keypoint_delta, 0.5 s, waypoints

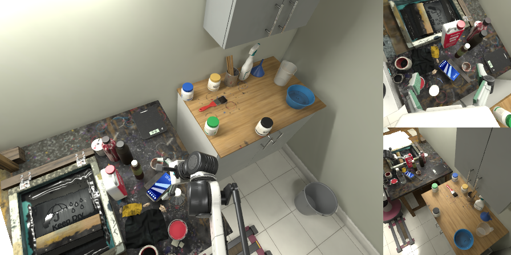R -60 802 266, -55 83 9, -18 -22 96, 126. Base. Camera 1101, 6 84 54, 100 -7 0

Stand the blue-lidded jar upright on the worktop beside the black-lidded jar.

R500500500 B501340498
